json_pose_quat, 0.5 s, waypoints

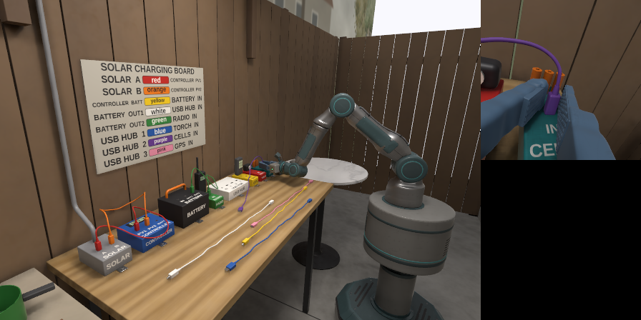R 722 169 64, 99 -15 -9, -15 -99 2, 18. Base. Camera -200 1393 513, 65 -71 -27, -74 -67 0
{"arm": {"position": [0.722, 0.169, 0.064], "rotation": [0.056, 0.735, -0.049, 0.674], "gripper": 0.018}, "base": [0.000, 0.000, 0.000]}

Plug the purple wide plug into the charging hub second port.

{"arm": {"position": [0.680, 0.173, 0.098], "rotation": [0.045, 0.745, -0.039, 0.664]}}
